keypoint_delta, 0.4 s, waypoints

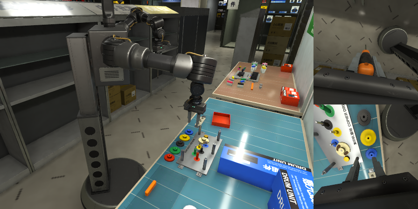R 219 569 920, 1 100 0, -86 0 51, 38. L 19 370 1525, 0 100 0, -53 0 -85, 33. Base. Camera 661, 1 45 89, 100 -2 0

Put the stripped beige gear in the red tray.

R549513435500499500500499500 L500499499517501527484501474 B500500500
